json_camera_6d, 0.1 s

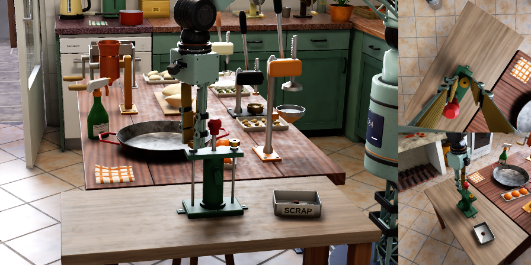R -16 13 1816, -1 95 31, -57 -26 78, 42. Camera 1562, 1 -95 -31
{"arm": {"position": [-0.016, 0.013, 1.816], "rotation": [-0.821, 0.168, -0.545, -0.570, -0.264, 0.778], "gripper": 0.042}}

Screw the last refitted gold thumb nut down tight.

{"arm": {"position": [-0.016, 0.013, 1.816], "rotation": [-0.584, 0.246, -0.774, -0.812, -0.194, 0.551], "gripper": 0.012}}
